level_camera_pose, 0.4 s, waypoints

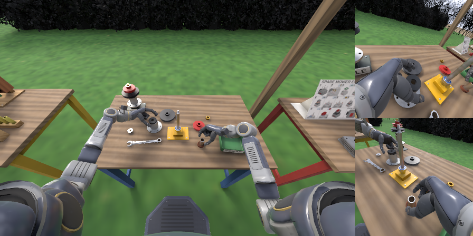R 147 605 345, -48 85 -22, -42 0 91, 29, tips 15 16 124, 15 77 126, 6 44 74, -10 40 66, -21 39 59. L -157 586 476, 79 57 -22, -27 0 -96, 81, tips 15 1 124, 24 -94 125, 6 -95 125, -10 -41 66, -22 -39 59. Base. Head 0 50. Camera 1472, 0 77 64, 100 0 0
R537651336452585478458500591029t500500500i500500500m500500500r500500500l500500500 L461647369579557478473500404081t500500500i500500500m500500500r500500500l500500500 B500500500 E500500

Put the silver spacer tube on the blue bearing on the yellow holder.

R537654336452585478458500591020t500507500i500492500 L461646369579557478473500404081t500501500m501500500r500500499
